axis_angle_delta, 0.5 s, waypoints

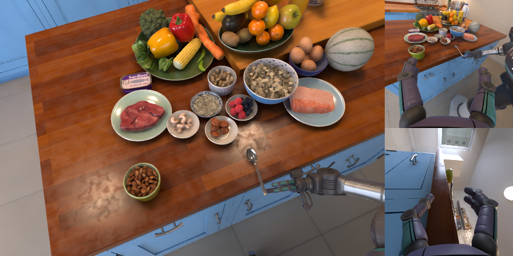R 213 -273 -10, 83 54 14, -20 6 98, 43, tips 0 -28 96, 8 27 97, -8 27 97. L 308 108 244, 13 -95 -30, -99 -15 5, 83, tips 0 50 96, 8 -49 97, -8 -49 97. Camera 299 4 721, 23 -44 -87, -92 -39 -4

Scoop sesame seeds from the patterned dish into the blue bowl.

right position: 1.5 0.9 0.1; rotation: -0.24 0.94 0.23 0.2; gripper: 4.4; thumb: 0.0 -0.1 0.0; index: 0.0 0.0 0.0; middle: 0.0 0.0 0.0
left position: 0.0 0.0 0.0
